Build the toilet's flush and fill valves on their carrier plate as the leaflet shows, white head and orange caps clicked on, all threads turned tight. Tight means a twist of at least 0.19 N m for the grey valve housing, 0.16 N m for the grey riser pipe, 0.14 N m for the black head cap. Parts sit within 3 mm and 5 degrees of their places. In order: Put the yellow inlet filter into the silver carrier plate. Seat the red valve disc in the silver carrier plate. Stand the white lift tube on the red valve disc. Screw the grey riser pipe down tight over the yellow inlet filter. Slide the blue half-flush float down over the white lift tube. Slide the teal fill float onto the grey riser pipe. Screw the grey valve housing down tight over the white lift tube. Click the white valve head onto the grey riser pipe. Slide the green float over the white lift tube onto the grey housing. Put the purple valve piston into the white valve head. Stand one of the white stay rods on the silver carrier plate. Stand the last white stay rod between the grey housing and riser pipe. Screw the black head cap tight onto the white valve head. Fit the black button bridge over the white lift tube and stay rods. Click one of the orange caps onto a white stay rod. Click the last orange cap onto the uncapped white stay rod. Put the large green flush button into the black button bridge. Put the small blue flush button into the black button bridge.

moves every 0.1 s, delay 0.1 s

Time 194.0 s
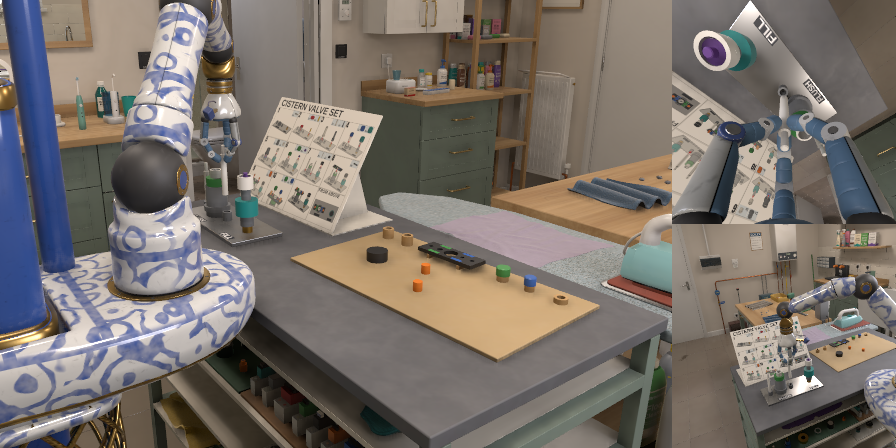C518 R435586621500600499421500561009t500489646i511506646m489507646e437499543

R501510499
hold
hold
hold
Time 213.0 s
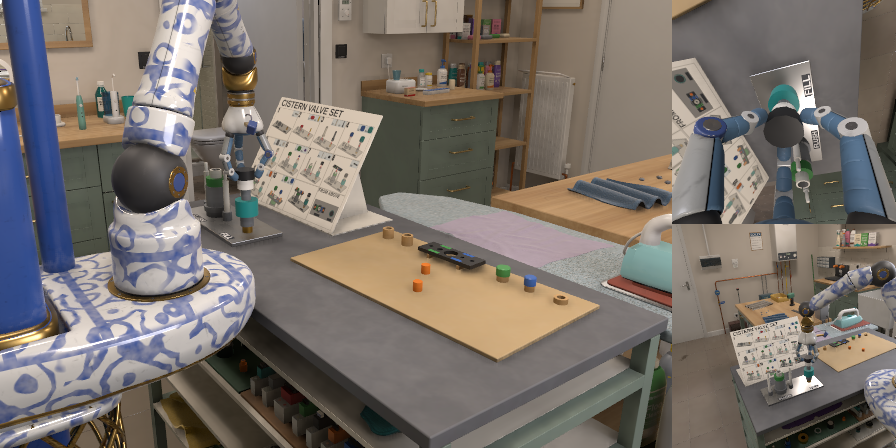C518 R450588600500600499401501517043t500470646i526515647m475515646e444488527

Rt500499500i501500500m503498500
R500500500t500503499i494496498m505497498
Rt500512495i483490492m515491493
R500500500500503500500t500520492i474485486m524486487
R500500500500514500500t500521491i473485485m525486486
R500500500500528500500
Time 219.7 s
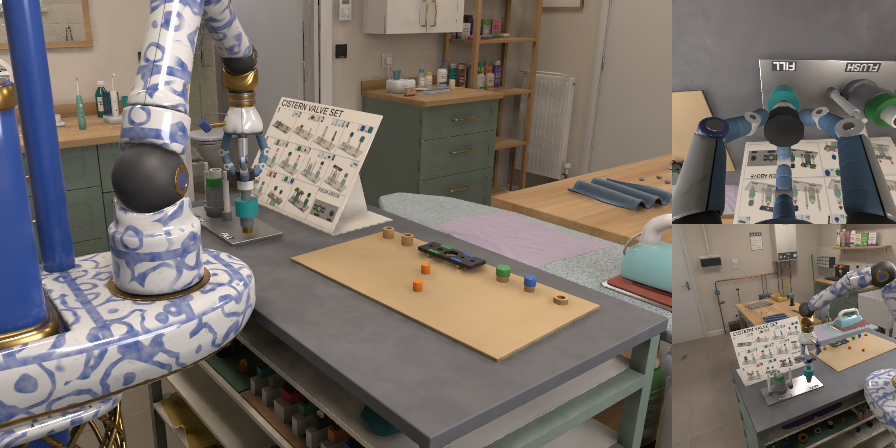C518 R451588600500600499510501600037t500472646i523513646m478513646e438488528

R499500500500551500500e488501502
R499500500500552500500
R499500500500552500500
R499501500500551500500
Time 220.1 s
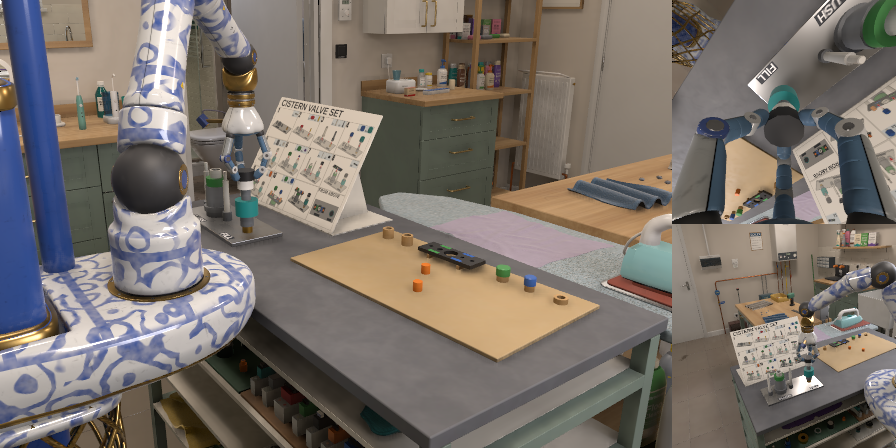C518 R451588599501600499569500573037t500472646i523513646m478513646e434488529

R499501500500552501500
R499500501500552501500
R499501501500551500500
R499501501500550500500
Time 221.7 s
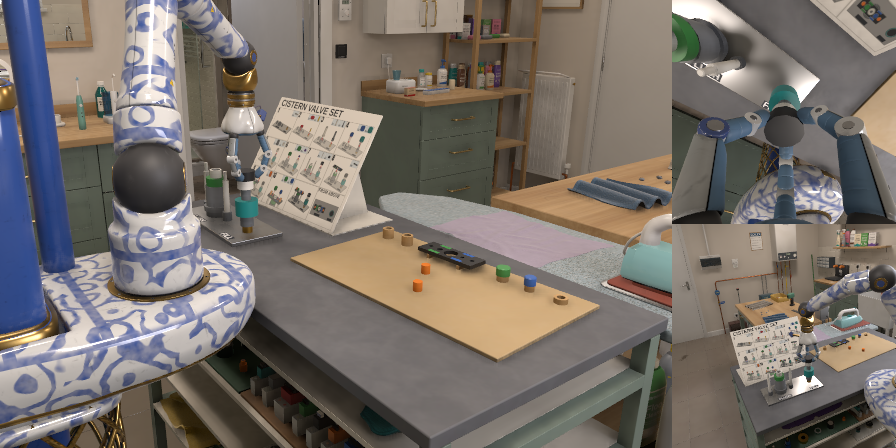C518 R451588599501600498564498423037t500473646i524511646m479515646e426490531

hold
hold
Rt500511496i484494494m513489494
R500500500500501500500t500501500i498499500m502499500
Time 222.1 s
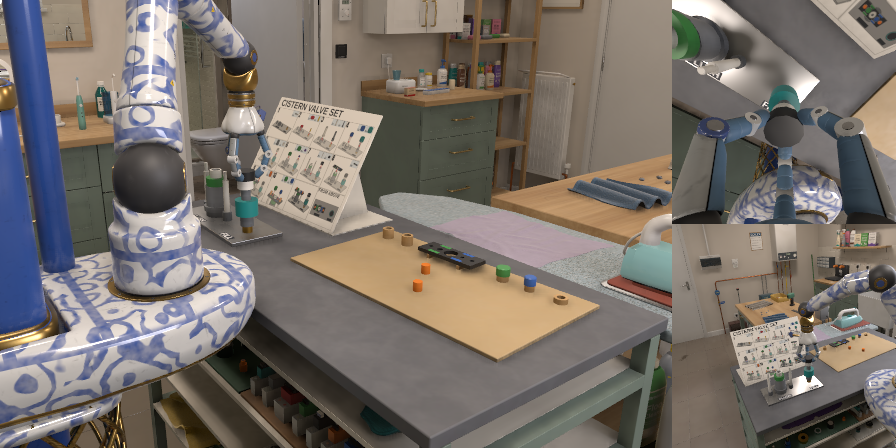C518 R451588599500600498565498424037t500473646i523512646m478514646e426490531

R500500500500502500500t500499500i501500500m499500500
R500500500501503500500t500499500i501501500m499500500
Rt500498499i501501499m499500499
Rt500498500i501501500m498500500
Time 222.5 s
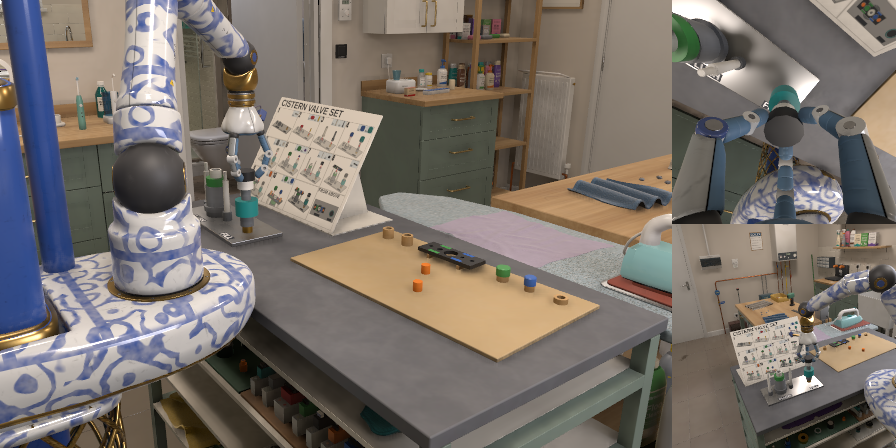C518 R451588599500600499562499422041t500471646i526513646m477516647e426490531

Rt500495500i504504500m494502500
Ri504504500m492502500
Rm494501500
Rm498500500
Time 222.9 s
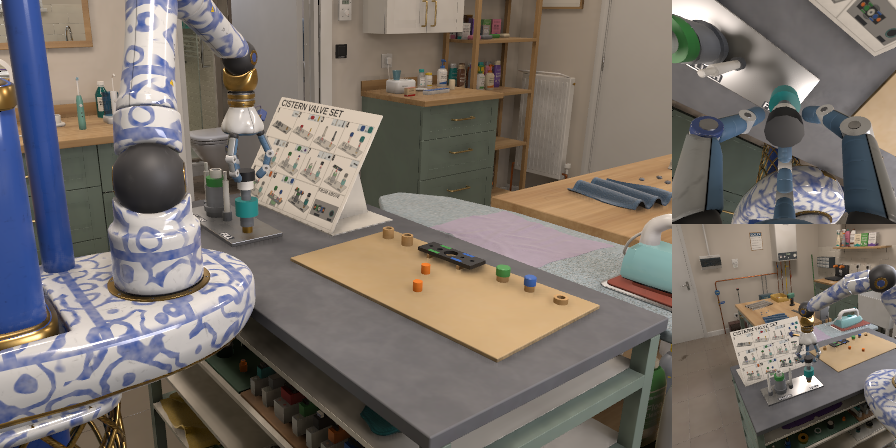C518 R451588599500600499562499422051t500466646i529516646m471518646e426489531

hold
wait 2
R501489499t500493500i505504500m495503500
R505478498500499500500
R520474493500496500500
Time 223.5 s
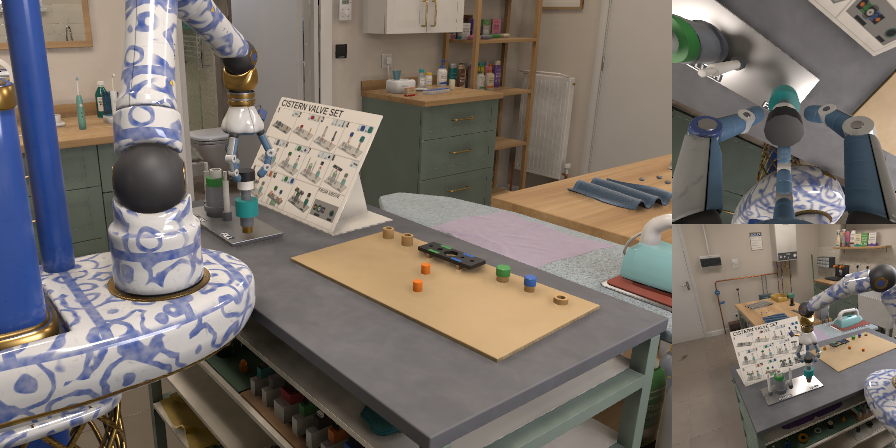C518 R451585599500600499562499422058t500463646i532518646m468519646e427488529

R538478488500491500500
R553493484500482500500
R559509482499473500500m499500500
R560517483499468500500
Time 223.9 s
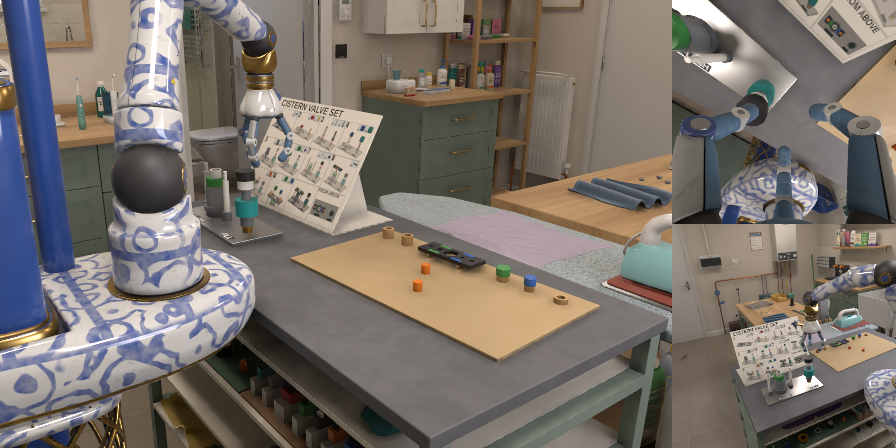C518 R465579595500600499573499432065t500459646i535520646m465520646e432487526

R558519483500465499500
R555519483501463499500
R552519484501463499500
R550517485500463500500
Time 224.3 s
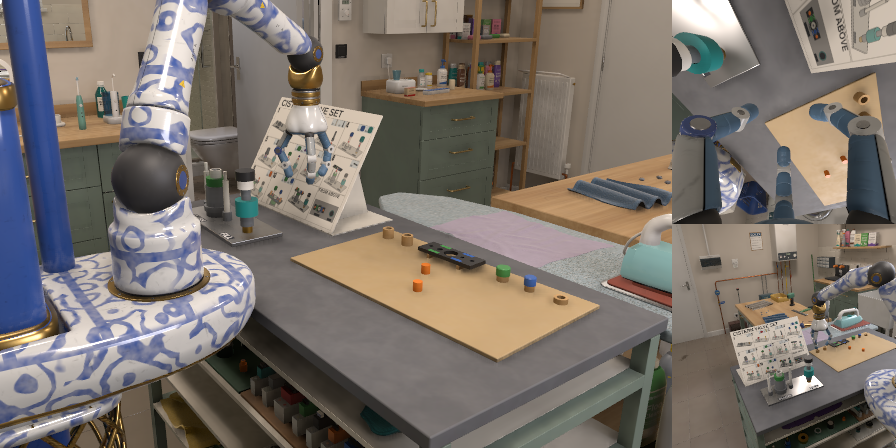C518 R489587586500600499597500475066t500459646i535521646m465520646e443489528

R549517485500463499500
R549517485500463499500
R549517485500463499500
R550517485501463499500
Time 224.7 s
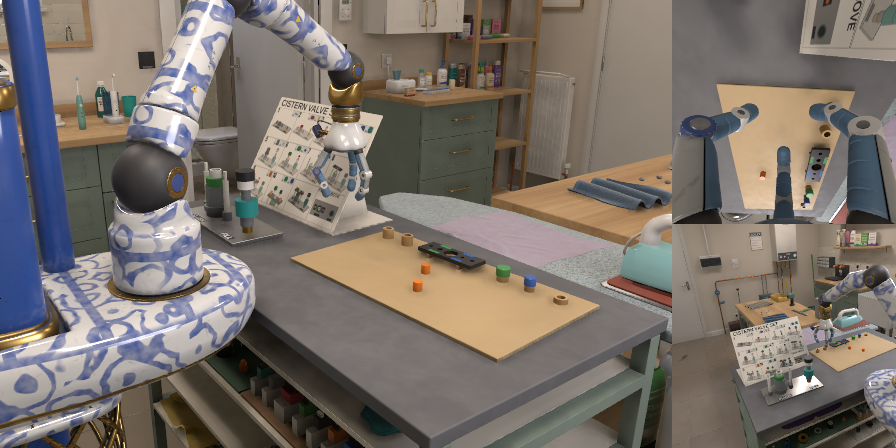C518 R509594579500600499596500528066t500459646i535521646m465520646e456494530

R551518485501464499500
R555519483500464499500
R557520482500465499500
R555520483501470499500
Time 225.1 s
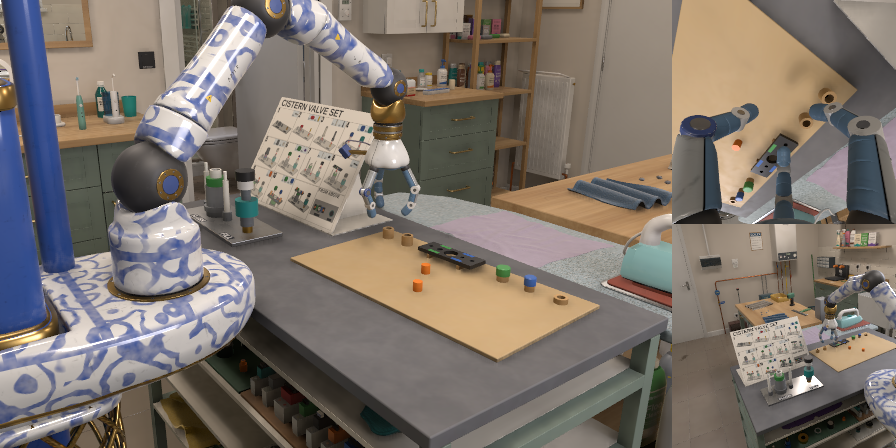C518 R531602572500600499569501573066t500459646i535521646m465520646e472502529

R549520485501476499500
R537517489500484499500
R523514493500491499500
R510510497500496499500
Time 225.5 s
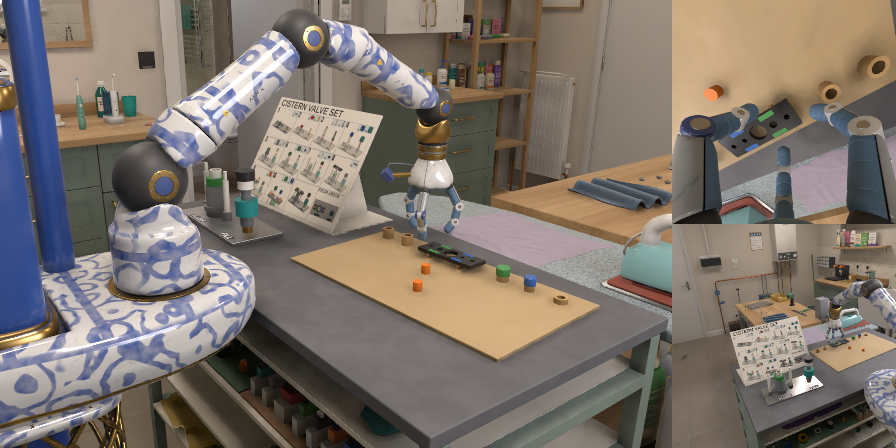C518 R551610565499600500539500592066t500459646i535521646m465520646e487513527

R503507499
R500503501
hold
R500500500
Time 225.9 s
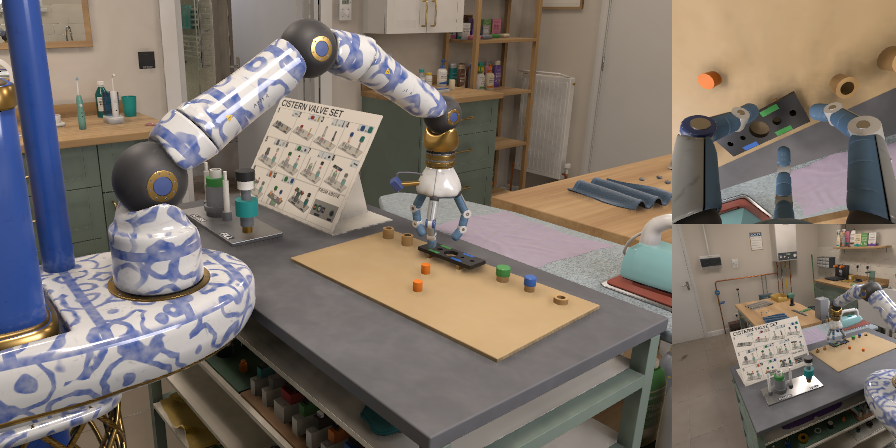C518 R553614564500600500535500593066t500459646i535521646m465520646e489516527

hold
R500501500
R499507500
R499513501
R500514501
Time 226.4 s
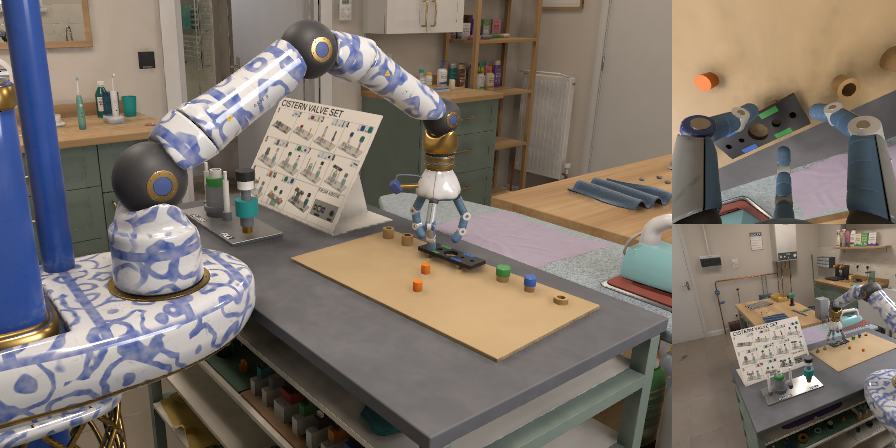C518 R553616564500600500536500593066t500459646i535521646m465520646e490516527

R500511500t500502500i498499500m502499500
R500508499t500504500i496498500m504498500
R500506500m504498500
Rt500504500i496498500m504498500
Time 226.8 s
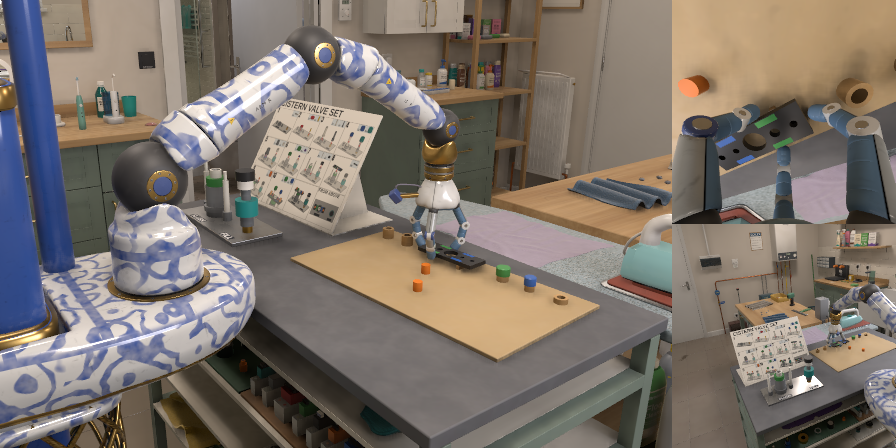C518 R553620564500600500536500593061t500462646i533519646m467519646e491519528

Rt500504500i496497500m504498500
Rt500504500m504498500
Rt500499500i496498500m499500500
Rt500502499i497498499m504498499
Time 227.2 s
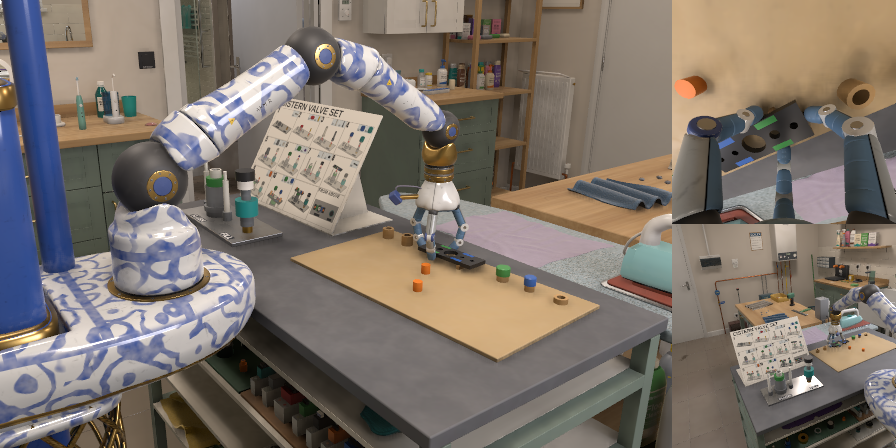C518 R553621565500600500536500593054t500465646i530517646m469518647e491519528

Rt500508498i491495497m510494497
R500498500t500514497i486492495m517490494
R499488500t500513497i486492495m517490494
R496477500m516489494
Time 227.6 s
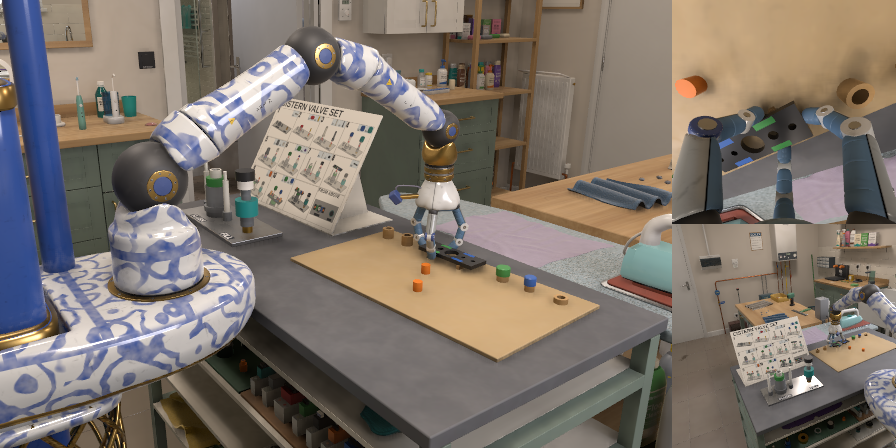C518 R553620565500600500536500593050t500466646i527516646m471518646e491519528

R485464504t500512496m515489494
R472457509
R457461514
R445470517500501501500
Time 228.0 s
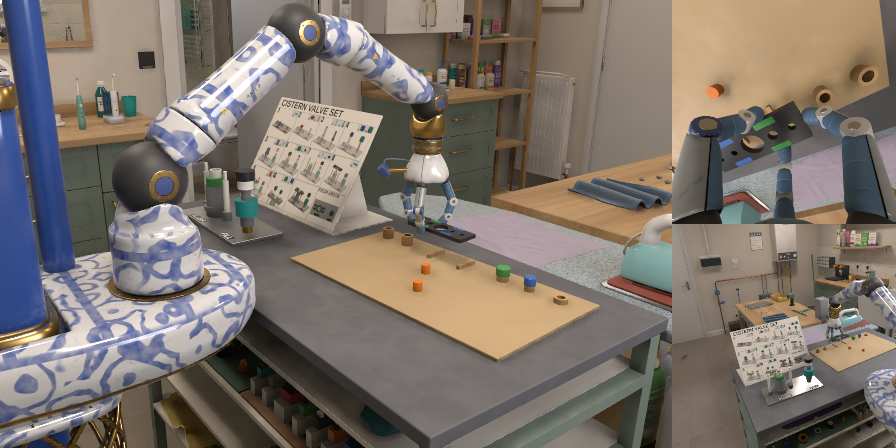C518 R545605568501600500536499593050t500466646i527516646m471517646e484510526

R439477520
R436481521
R436483521499501501500e461479500
R436484521m514488494
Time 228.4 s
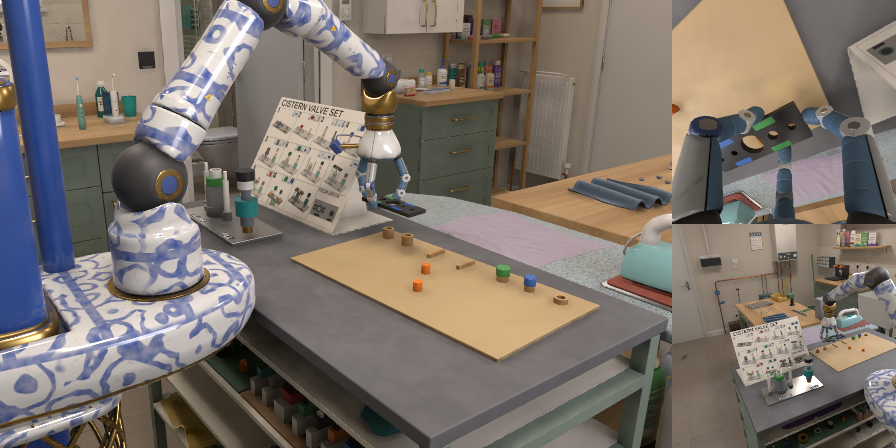C518 R520596576501600501537499593050t500466646i527516646m471517646e469497526

R436484524500501501500
R438484526500501501500
R440483529500501501500
R442483532500501501500
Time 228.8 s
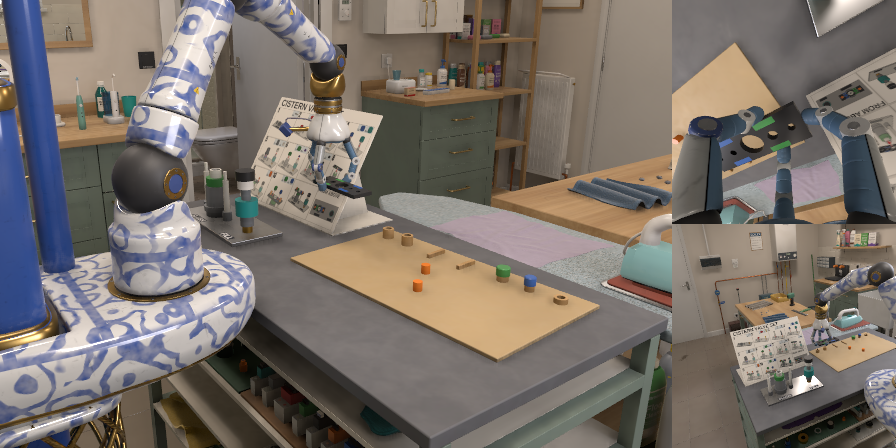C518 R495589588501600500538499592050t500466646i526515645m471517646e454491526

R443484535500502501500
R444484537
R446484538
R446483539500501501500
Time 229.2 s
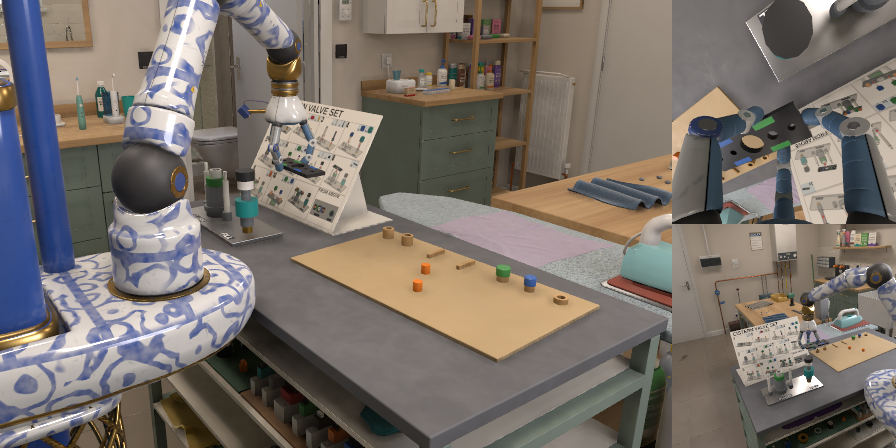C518 R471582603500600500540500591050t500466646i526515645m471517646e446490530

R446483538
R446484538500501500500
R446484538501501500500
R446485538501501501500t500513496i488493496m514488494
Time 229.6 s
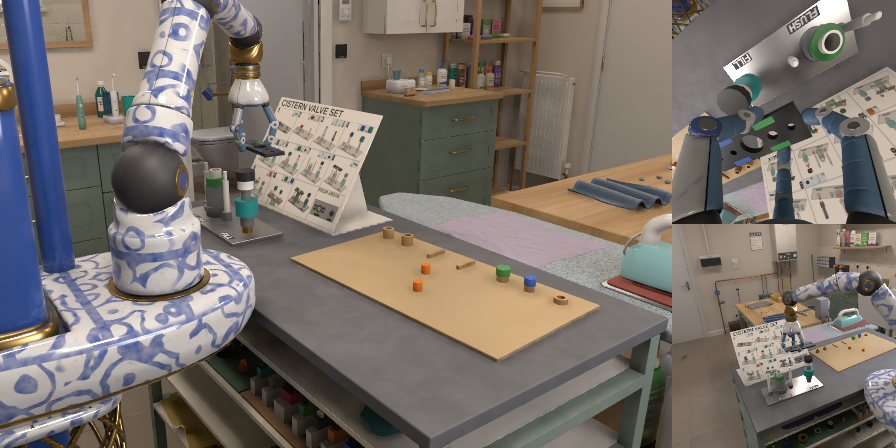C518 R449575620501600500542500591050t500466646i526515645m471517646e439496539

R447492538
R449502537500501500500
R458520530
R470535522
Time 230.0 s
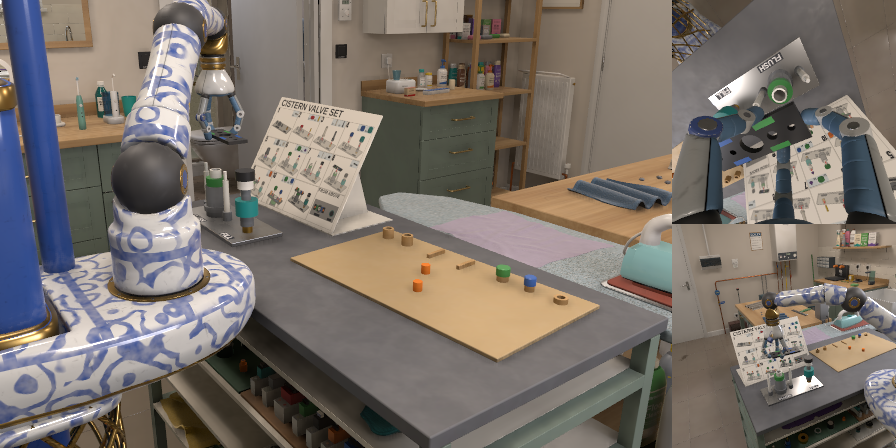C518 R428573637501600499543500590049t500466646i526515645m471516646e431509553

R486535512
R495528505
R500518501
R501510500
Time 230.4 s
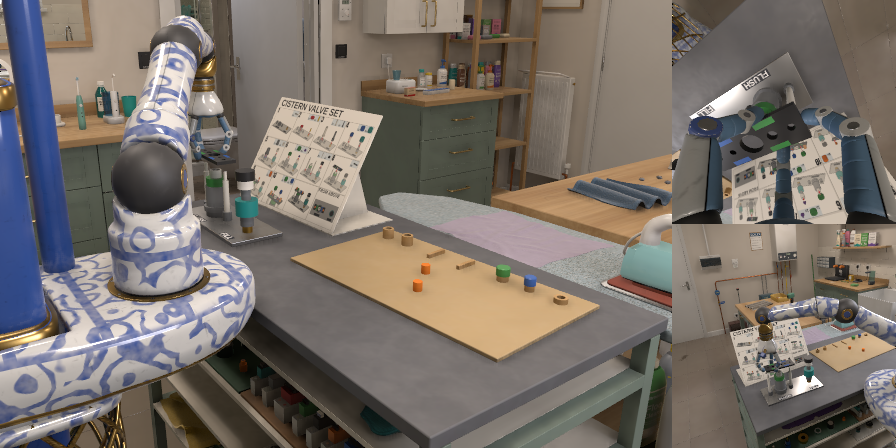C518 R422587641501600500543500590049t500466646i526515645m471516646e427519560

hold
Ri490493496m514487494
hold
hold
hold
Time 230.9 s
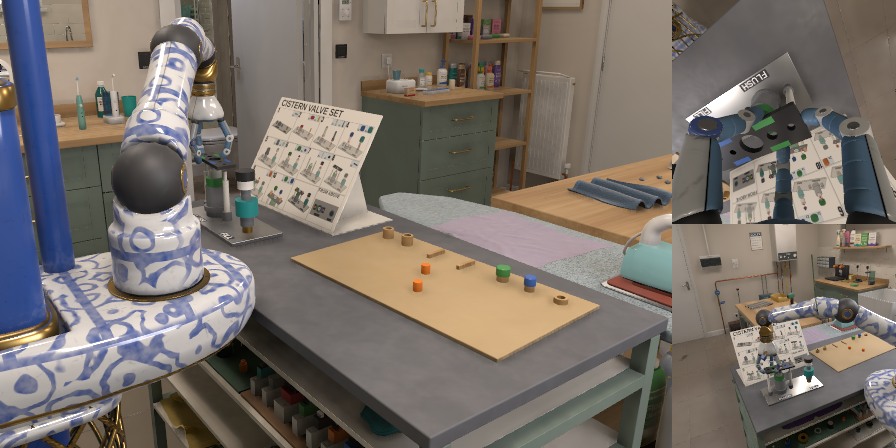C518 R422588641500600500543500590050t500466646i526515645m470516646e427519560

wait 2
R500501500
R499503501499499500500
R499505501498498499500
R499505502
R499505501499499499500
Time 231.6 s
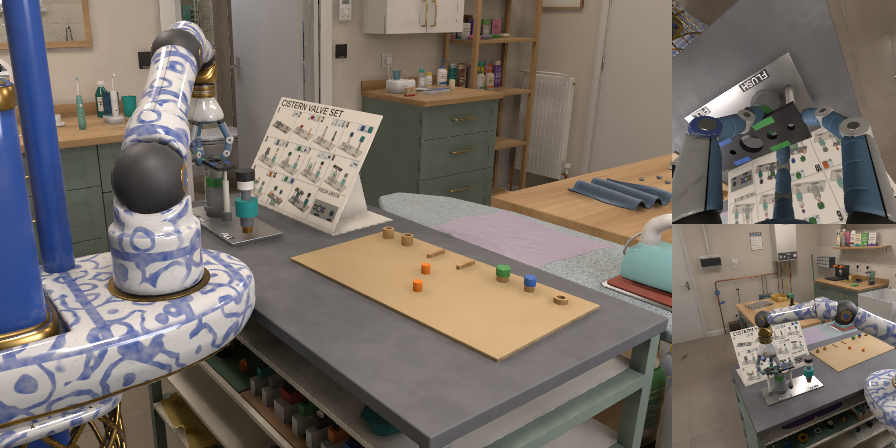C518 R422590642501600498542501591050t500466646i526515645m470516646e427521561

R500504501i491493497m515488494
R500505500
R500505500
R500505499
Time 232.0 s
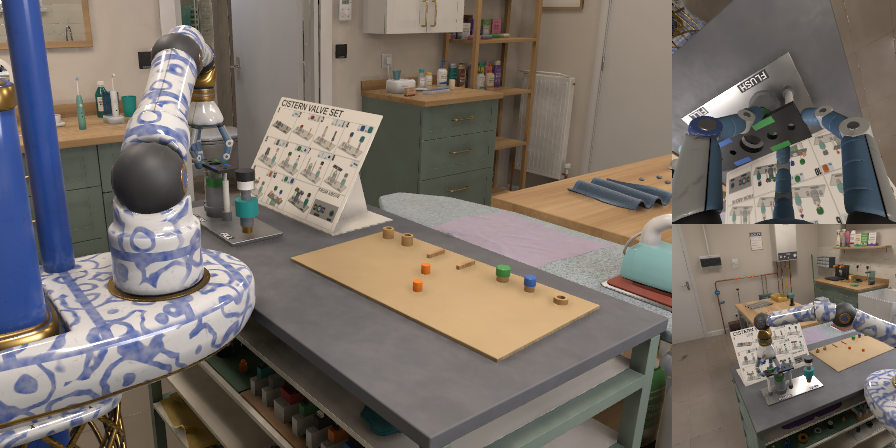C518 R421592642502600498541501591050t500466646i526515646m471516646e426523562

R500505499
R500505500
R500505500
R500499500
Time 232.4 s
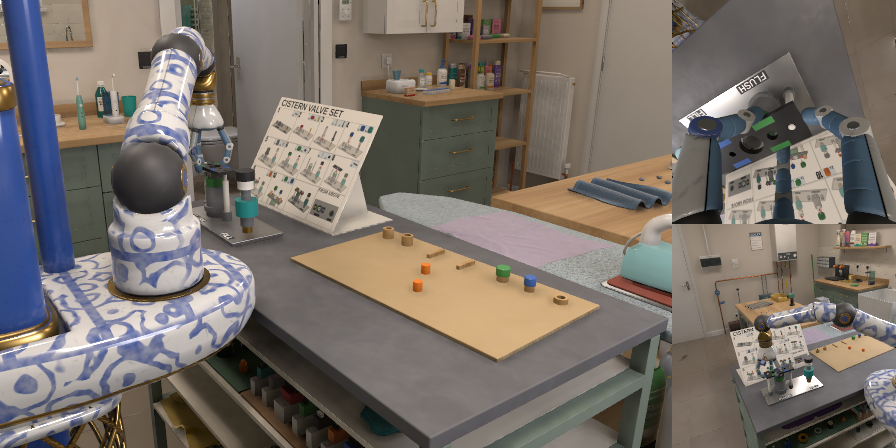C518 R421594642502600498541501591050t500466646i527515646m471516646e426523562

R500498500
hold
hold
hold
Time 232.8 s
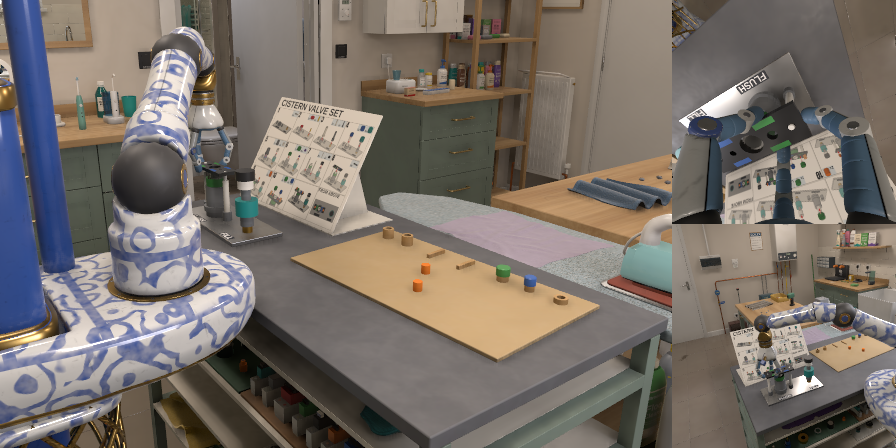C518 R421594642502600498541501591050t500466646i527515646m471516646e426523562

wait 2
R501499500500501500500t499514496i491494497m514487494
R502498500500502500500
R502500500500502500500
R501503500
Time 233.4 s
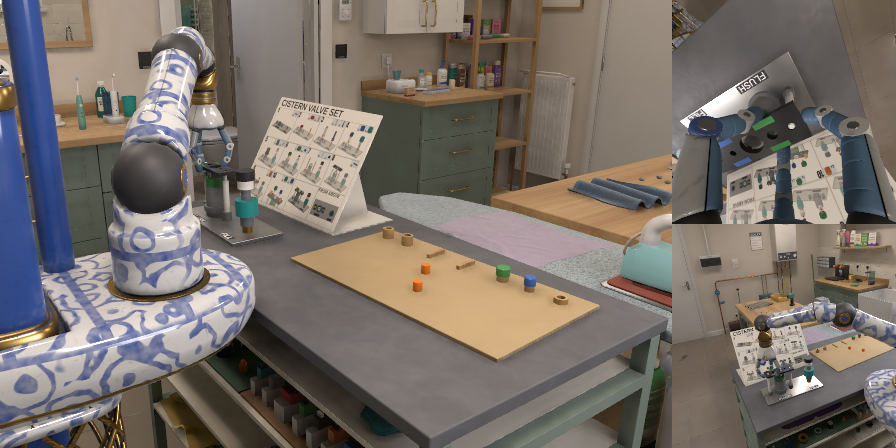C518 R422594642502600498543501590050t500465646i527515646m471516646e426523562

R500505499
R500505499
R500504499
R500504500
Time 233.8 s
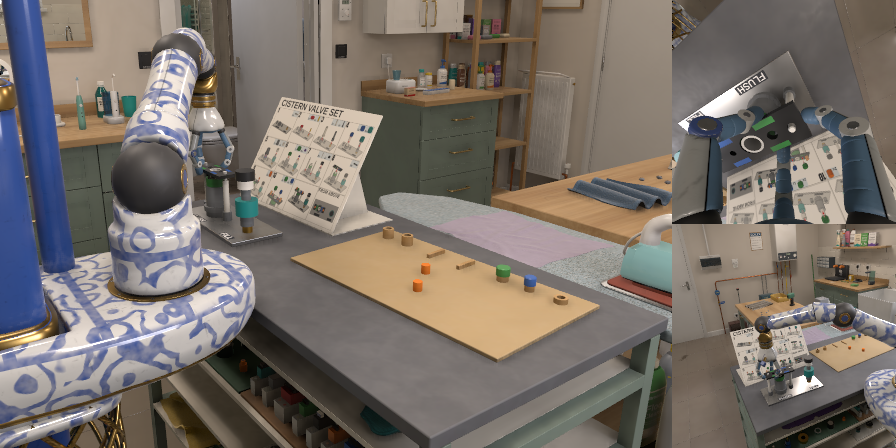C518 R422596642502600498543501590050t500465646i527515646m471516646e427523562

R500505500
R500505500
R500503500
R500499500t499513496i492495497m514486494
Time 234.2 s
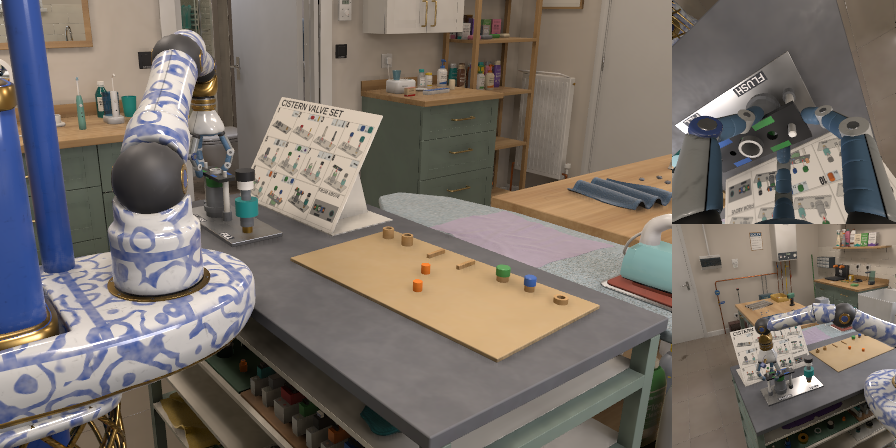C518 R422597642502600498543501590050t500466646i527515646m471516646e426523562

hold
hold
hold
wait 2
R500500499t499510497i494496498m511490496
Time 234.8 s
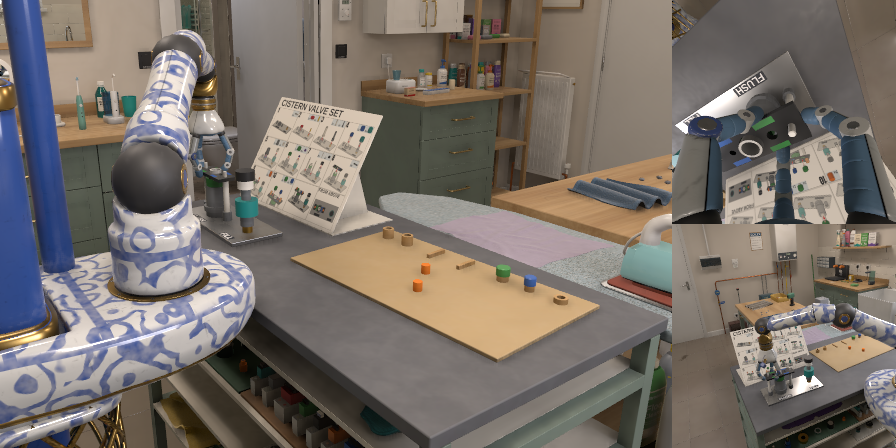C518 R422597642502600498543501590050t500465646i527515646m471516646e426523562

Rt500504499i498499499m504496499
Rt500499500i501500500m499500500
Rt500499500i501501500m499501500
Rt500498500i502501500m499501500
Rt500498500i502501500m498501500
Rt500496500i503502500m497501500
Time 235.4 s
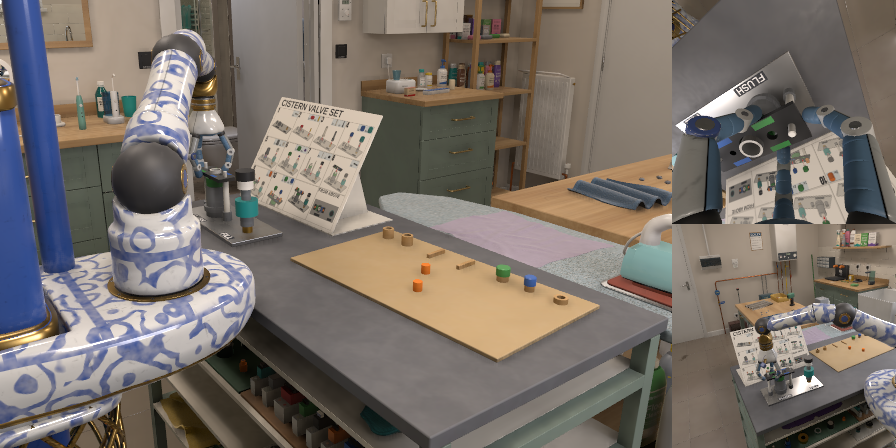C518 R422597642502600498543501590055t500462646i529516646m469518646e426523562

Rt500497500
Rt500499500i504503500m498501500
Ri504502500m499501500
Rm499501500
hold
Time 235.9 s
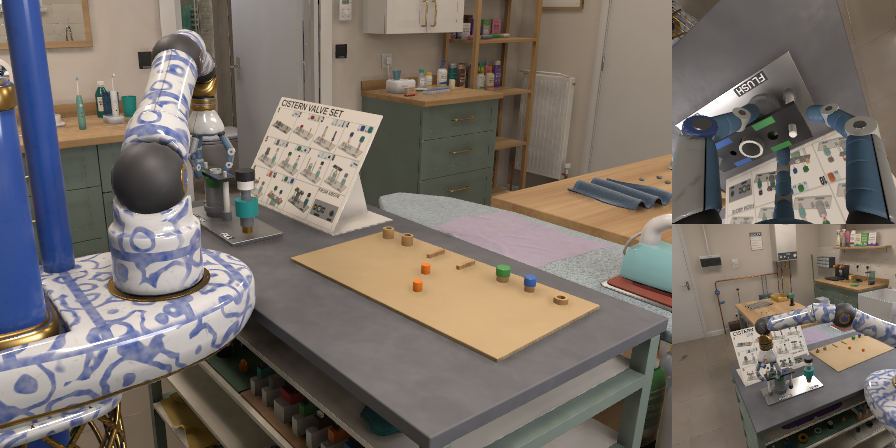C518 R422597642502600498543501590062t500460646i533519646m466519646e426523562

R500499500
Rm500501500
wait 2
R501489500
R502476499t500502500i498499500m502499500
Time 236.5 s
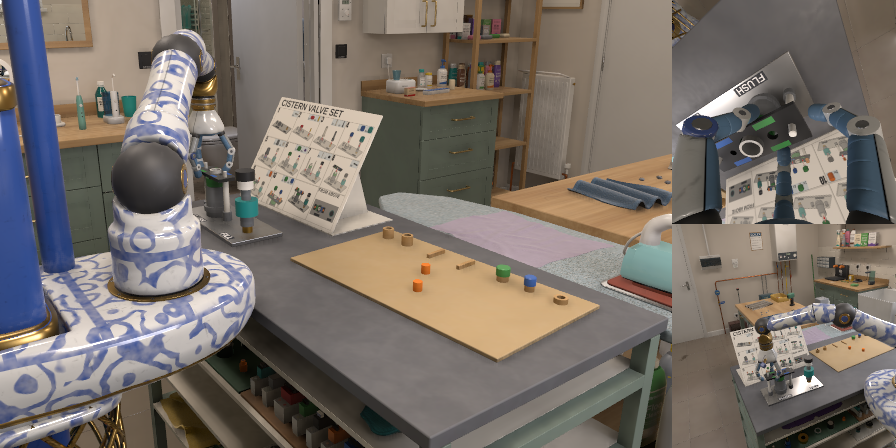C518 R422597642502600498543501590063t500460646i534519646m466520646e426523562

R506462495t500508500i493497500m507496500
R512454490t500511500i490495500m510494500
R526458479500499500500t500511500i490495500m510494500
R539469469500497500500t500511500i491494500m510494500
